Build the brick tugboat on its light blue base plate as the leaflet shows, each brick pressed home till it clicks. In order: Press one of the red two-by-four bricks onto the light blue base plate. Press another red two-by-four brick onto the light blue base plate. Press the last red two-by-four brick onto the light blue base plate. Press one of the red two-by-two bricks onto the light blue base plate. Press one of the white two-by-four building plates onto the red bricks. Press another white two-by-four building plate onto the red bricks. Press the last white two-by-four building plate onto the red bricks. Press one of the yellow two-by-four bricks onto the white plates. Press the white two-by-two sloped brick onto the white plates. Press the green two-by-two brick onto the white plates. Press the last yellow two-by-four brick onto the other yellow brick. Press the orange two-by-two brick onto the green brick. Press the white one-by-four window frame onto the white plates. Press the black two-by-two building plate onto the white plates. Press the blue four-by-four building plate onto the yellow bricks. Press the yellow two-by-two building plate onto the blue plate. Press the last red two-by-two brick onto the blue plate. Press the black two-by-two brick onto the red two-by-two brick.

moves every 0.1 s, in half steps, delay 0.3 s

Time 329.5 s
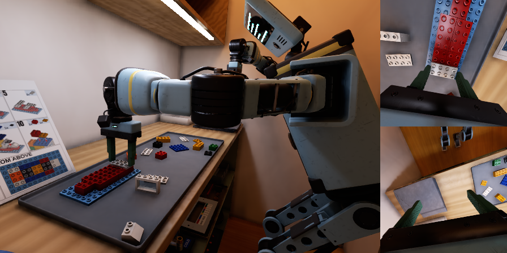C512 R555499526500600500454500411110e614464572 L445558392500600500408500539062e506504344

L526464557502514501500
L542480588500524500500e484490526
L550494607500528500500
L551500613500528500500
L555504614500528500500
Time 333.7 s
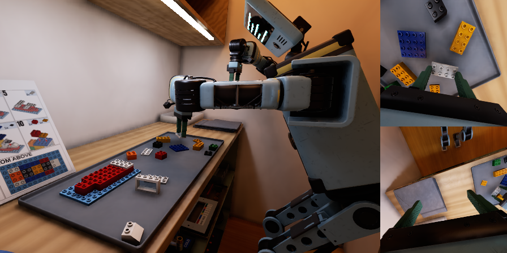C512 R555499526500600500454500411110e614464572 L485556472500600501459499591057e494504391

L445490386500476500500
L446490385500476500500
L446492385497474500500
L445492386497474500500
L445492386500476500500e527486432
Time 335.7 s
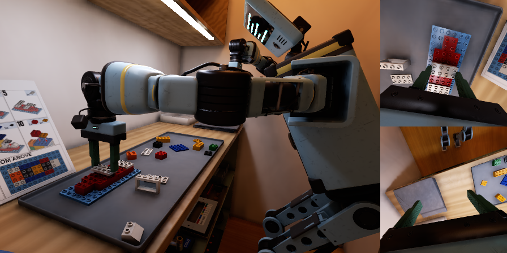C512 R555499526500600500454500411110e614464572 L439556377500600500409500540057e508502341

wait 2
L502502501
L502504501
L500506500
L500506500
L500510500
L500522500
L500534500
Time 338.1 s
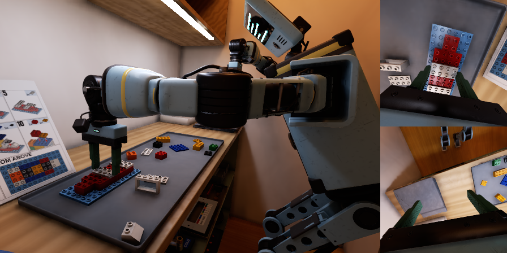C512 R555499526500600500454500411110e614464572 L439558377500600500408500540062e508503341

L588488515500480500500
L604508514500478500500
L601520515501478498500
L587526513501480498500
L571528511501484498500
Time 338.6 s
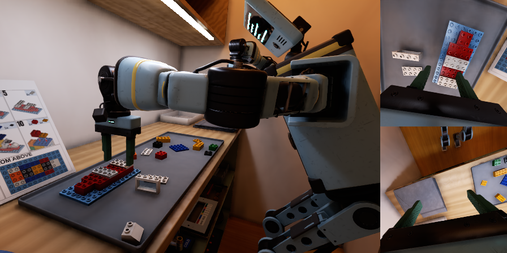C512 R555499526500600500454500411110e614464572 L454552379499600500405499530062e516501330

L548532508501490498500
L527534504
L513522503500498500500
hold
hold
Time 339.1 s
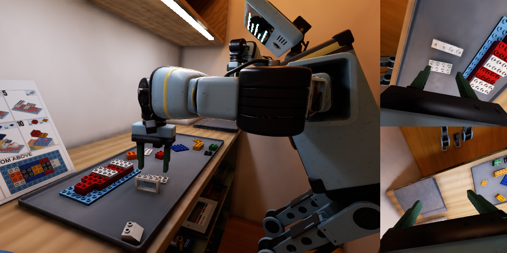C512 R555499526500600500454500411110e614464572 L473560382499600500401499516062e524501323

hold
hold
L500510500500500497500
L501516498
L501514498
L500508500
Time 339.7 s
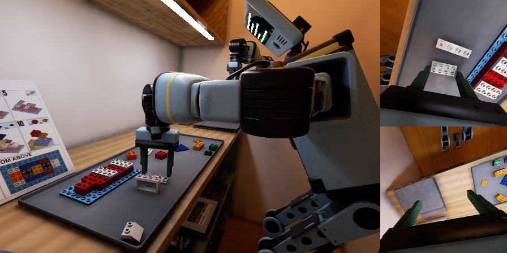C512 R555499526500600500454500411110e614464572 L474562382500600500401500516062e524502323

L500504500
L500502500500500500485
hold
hold
hold
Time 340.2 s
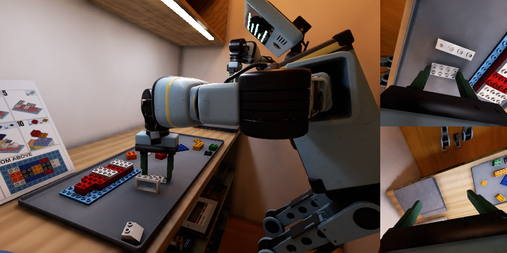C512 R555499526500600500454500411110e614464572 L474565382501600500401501516057e524502323

L498496499
L494478501
L484460500499502502500
L456452503494510501500e472488521
L427456505492518501500e452490544
L409466504490522502500e446498554
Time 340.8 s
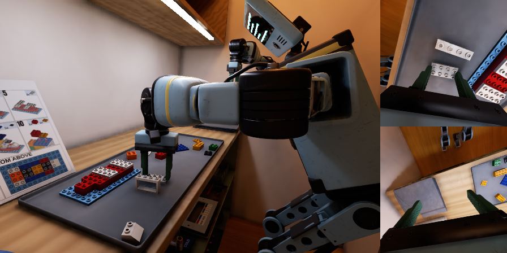C512 R555499526500600500454500411110e614464572 L473561382500600500401500516057e523502324

L408482503490522502500
L416494502492520504500
L428502501492516504500
L448512501495512503500
L469522501496508502500
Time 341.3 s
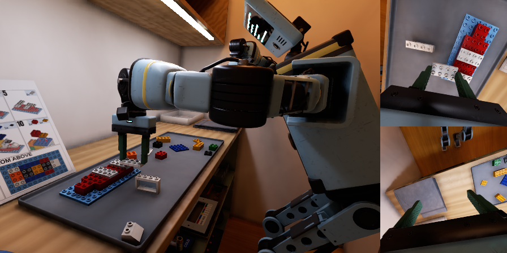C512 R555499526500600500454500411110e614464572 L452552383498600493405501533057e510501337

L487518500
hold
L500500500
hold
hold
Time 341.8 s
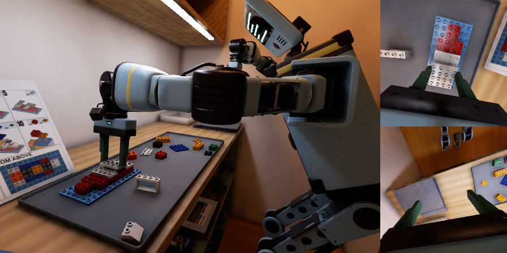C512 R555499526500600500454500411110e614464572 L442556383496599489408501540057e506502343

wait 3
L500504503
L502506507
L502506507
L502504504
L502502501507500498500
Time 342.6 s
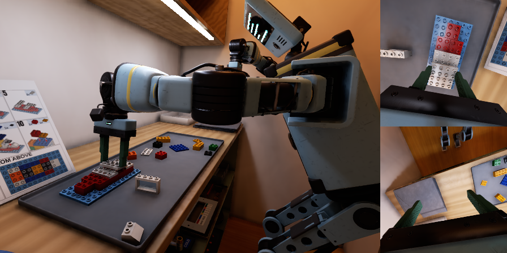C512 R555499526500600500454500411110e614464572 L442556384496599489408501540057e506502343

L500502500514500496500
L498502499515500494500
L500502500512500494500
L500502500
L500506500
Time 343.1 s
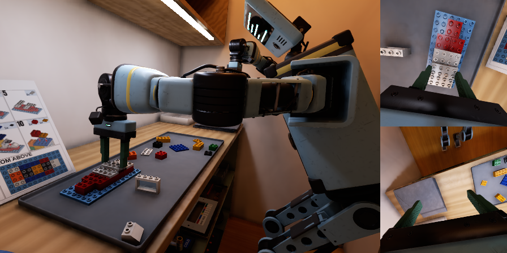C512 R555499526500600500454500411110e614464572 L442557384499600497408500540057e507503342

L500522500
L501536498
L501536498
L501530498
L501516498
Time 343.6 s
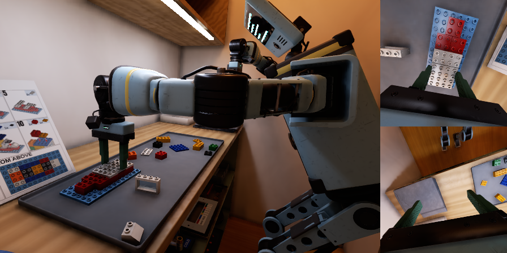C512 R556499526500600500454500411110e614464572 L442558384499600500408499540057e507504342

L501504498500500497500
L501502498
hold
hold
hold
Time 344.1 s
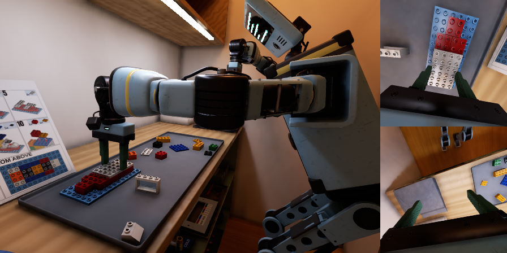C512 R555499526500600500454500411110e614465572 L442558384500600500408500540057e507504342

L500502500500500497510
L500502500500500497505
hold
hold
L502498501
L504482514500498500500
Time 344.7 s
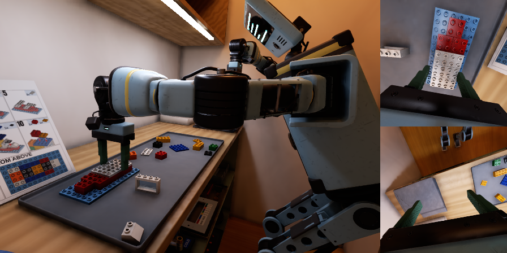C512 R555499526500600500454500411110e614464572 L442558384500600500408500540062e507504342

L508464532500494500469
L516470567499488502500e487488523
L524486601499482502500e475490541
L529500621500478500500
L530506622500476500500
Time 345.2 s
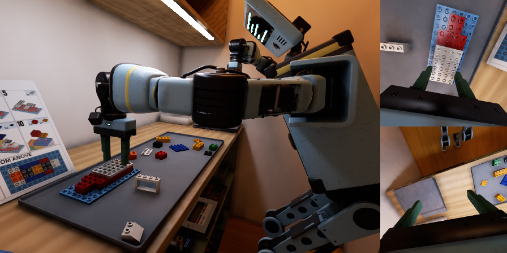C512 R555499526500600500454500411110e614464572 L444554389500600500407500537041e505502345

L532506620500478500500
L529510611500480500500
L523516596502482501500
L520524578502486501500e486508553
L514534550500490500500e492508535
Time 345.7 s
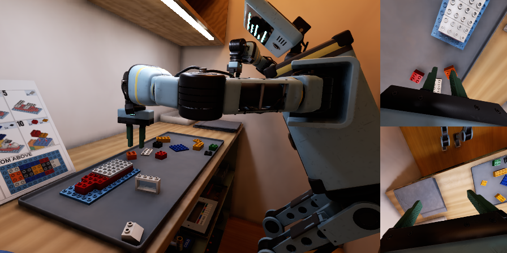C512 R555499526500600500454500411110e614464572 L452554421500600499402500517031e498504361

L507536523
L502526507
hold
hold
hold
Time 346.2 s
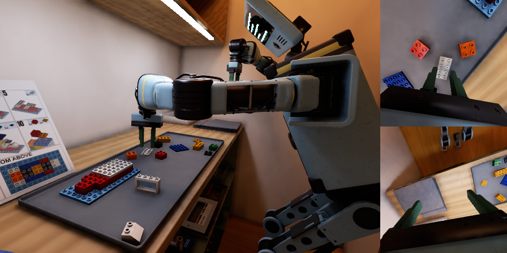C512 R555499526500600500454500411110e614464572 L456562436500600499400500507031e496507370

L500500500
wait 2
L500510500
L500518500503500500500
L500516500
L498508499
hold
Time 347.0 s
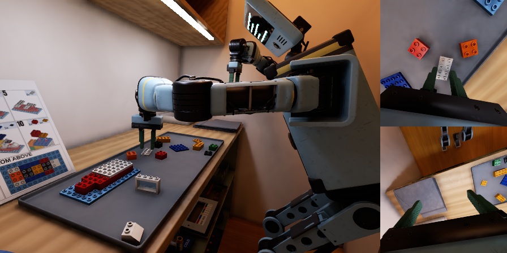C512 R555499526500600500454500411110e614464572 L456563436500600500400500508031e496508370

L500500500500500500484
hold
hold
hold
L501496498
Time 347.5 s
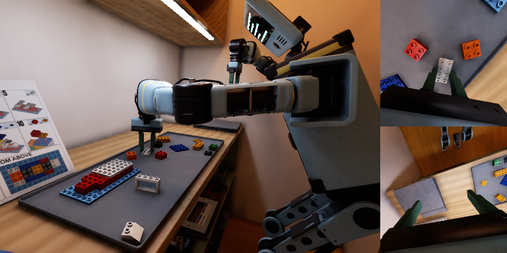C512 R555499526500600500454500411110e614464572 L456565436500600501400500508025e496508369

L499478494
L494456485500502500500
L485450452500506500500
L475458416498510499500
L467470394500514500500
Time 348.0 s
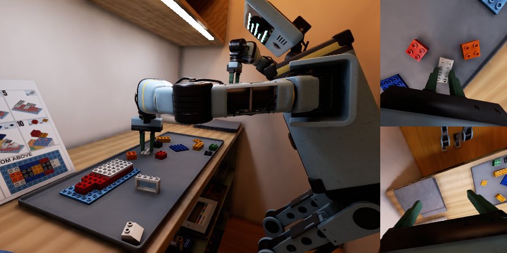C512 R555499526500600500454500411110e614464572 L456561435500600501400500508025e496506368

L465484387500514500500e523484436
L464490382498514499500e525486440
L465488384498516499500e527490447
L463488383500516500500e524492455
L463490383500514500500
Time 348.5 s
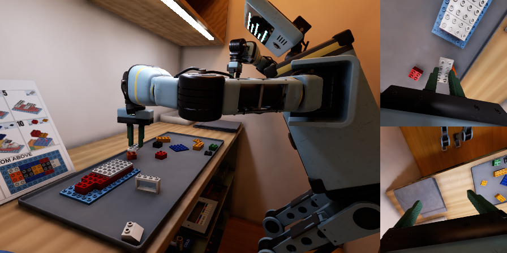C512 R555499526500600500454500411110e614464572 L448553410500600501402500519025e501502352

L467492388500514500500
L470492397499514502500
L475502413497512500500
L480514430498510499500
L487528456
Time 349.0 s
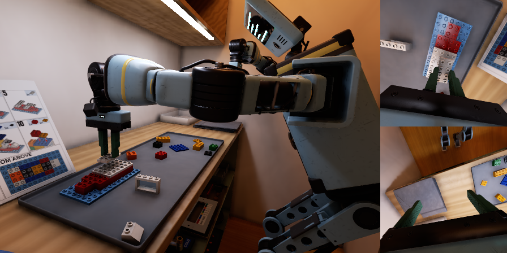C512 R555499526500600500454500411110e614464572 L438550379500600501406500533025e507501342

L493534477499502502500
L496524492
hold
hold
hold
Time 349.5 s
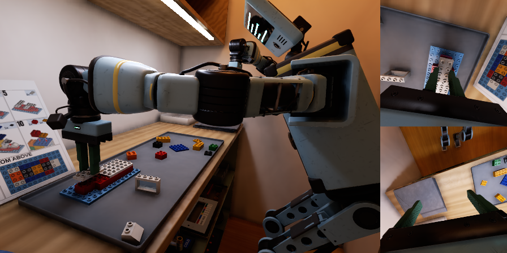C512 R555499526500600500454500411110e614464572 L434556365500600500408500539025e507503342

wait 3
L502504504
L503508505
L503508505
L502504504
L500502503
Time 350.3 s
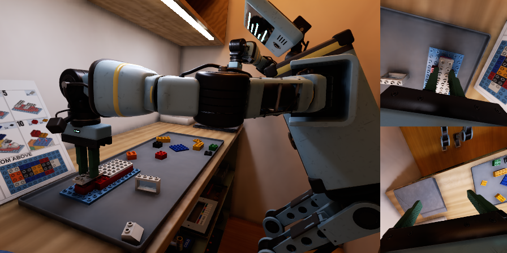C512 R555499526500600500454500411110e614464572 L434556366500600500408500539025e507503342

L500506500
L500522500
L501534498
L501538498
L501530498
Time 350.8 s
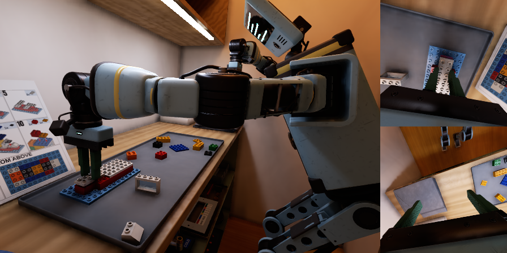C512 R555499526500600500454500411110e614464572 L434558366500600500408500539025e507503342

L501518498
L500504500e500492500
L500502500
hold
hold
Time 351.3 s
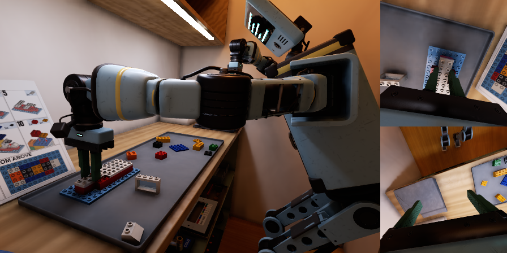C512 R555500526500600500454500411110e614464572 L434558367499600500408499539025e508503341

hold
L501502498501500498510
L501502498501500498506
L502498501
L507480508498500499500
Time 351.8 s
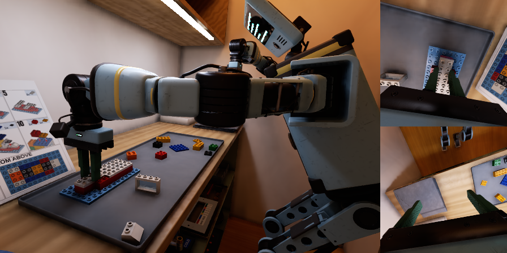C512 R555499526500600500454500411110e614464572 L434558366500600501408499539034e508503341

L515462520
L537464550
L559476576
L571490588
L574498596
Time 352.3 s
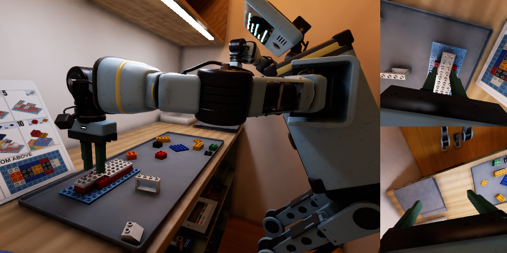C512 R555499526500600500454500411110e614464572 L438552372500600500408500539031e509501339

L578502601e497496503
L579502600
L579500600500498500500
L579500600
L578500601
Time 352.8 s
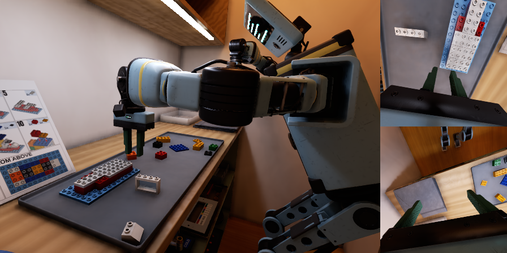C512 R555499526500600500454500411110e614464572 L459551397500600500408500539031e509501338

L578502598501500498500e472504547
L578502598e470500553
L576502597e469504565
L578502598501500498500e468506575
L578500598e470504581
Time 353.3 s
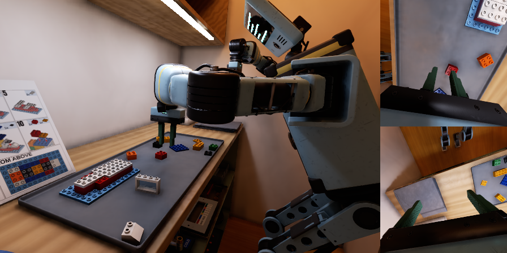C512 R555499526500600500454500411110e614464572 L481551424500600500407500538031e502502350

L574500593e474504587
L569502586e479504586
L558512572e487508574
L546524558
L530534537
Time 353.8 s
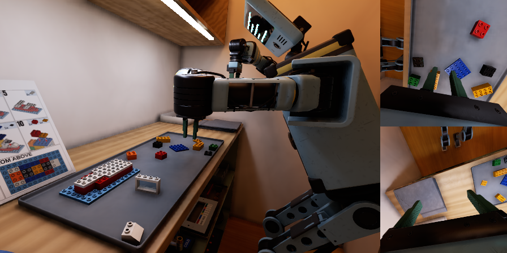C512 R555499526500600500454500411110e614464572 L502552449500600500407500538031e495503372

L515536517
L505522504
L500508500
hold
hold
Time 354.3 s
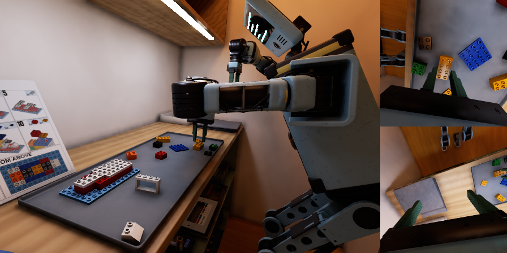C512 R555499526500600500454500411110e614464572 L509559458501600500407501538031e494508382

hold
L500508500500498500500
L498514499
L498514499
L497508500
L500504500
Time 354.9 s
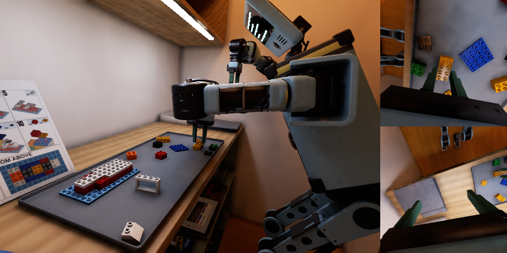C512 R555499526500600500454500411110e614464572 L509561458501600500407501537031e494509382

L500502500500500500484
hold
hold
hold
L500500500
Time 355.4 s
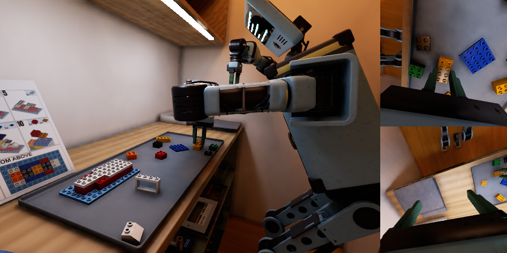C512 R555499526500600500454500411110e614464572 L508561458501600500407500537025e494509382

L495482493500496500500
L485462483500490500500
L463458460500476500500
L442466435500462500500
L426476417500452500500e515480414
L421484410500448500500e521480414
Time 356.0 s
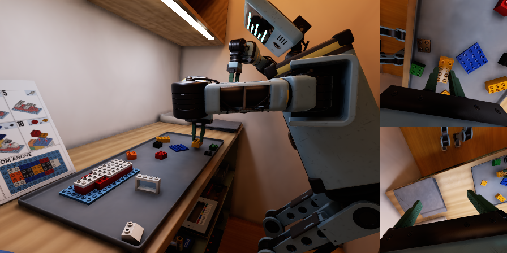C512 R555499526500600500454500411110e614464572 L505555454500600500404500528025e495506377

L418486411499446502500
L419486412499446502500
L421488410500446500500
L419488409500446500500
L419488409499446502500
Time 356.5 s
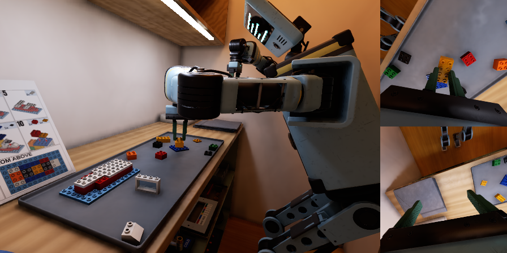C512 R555499526500600500454500411110e614464572 L483550430500600500402500480025e500502355

L421488413499446502500e518490468
L422488412499446502500e514488476
L422488412499448502500e512492482
L425490414499450502500e506494489
L431492424499454502500e498492499
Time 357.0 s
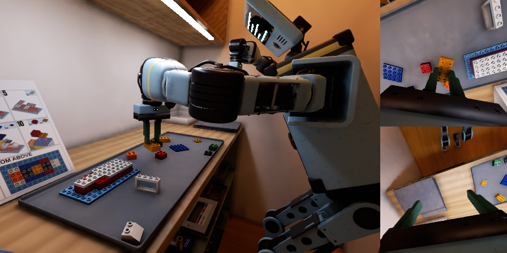C512 R555499526500600500454500411110e615464572 L461547406500600501425500434025e506500343

L440502434499460502500
L453512450499470502500
L471526469499482502500
L487534484500490500500
L495524496
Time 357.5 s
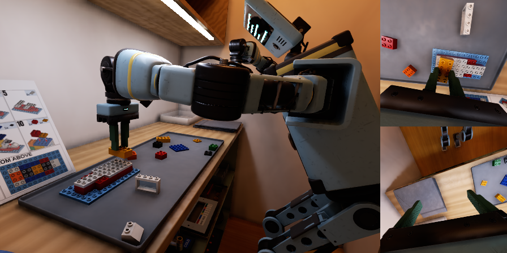C512 R555499526500600500454500411110e614465572 L443547387500600500457500410025e506500343

L498506499
hold
hold
hold
hold
hold
